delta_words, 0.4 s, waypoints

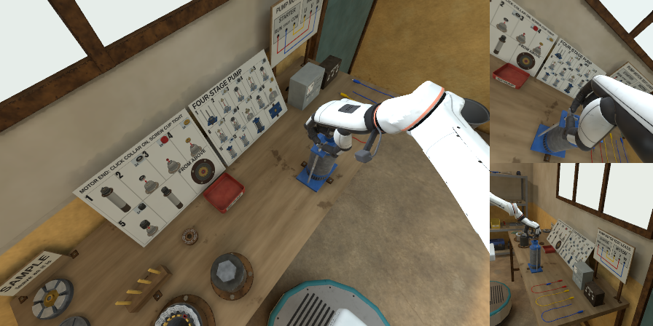R 186 552 397, -4 100 8, -62 -9 78, 2, tips 25 49 155, 26 80 157, 9 64 89, -14 60 80, -31 60 73. Base. Camera 802, -7 84 53, 100 8 0

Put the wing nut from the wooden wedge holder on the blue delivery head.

R down 10 tipaway 0 close 2t501505498i501495498m500500500r500500499l501500500 B500500500
